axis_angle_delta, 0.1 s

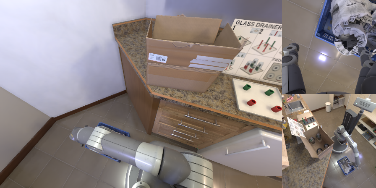R 99 718 353, 2 15 -99, 29 -95 -14, 152, tips 0 -92 176, 30 124 157, 0 91 178, -30 125 157. Base. Camera 10 178 1414, 57 17 -81, 29 -96 0

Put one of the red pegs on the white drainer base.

position: 0.0 0.0 1.7; rotation: -0.92 0.39 -0.11 0.1; thumb: 0.0 0.0 0.0; index: 0.0 0.0 0.1; middle: 0.0 -0.1 0.0; ring: 0.0 0.0 0.0
base: 0.0 0.0 0.0
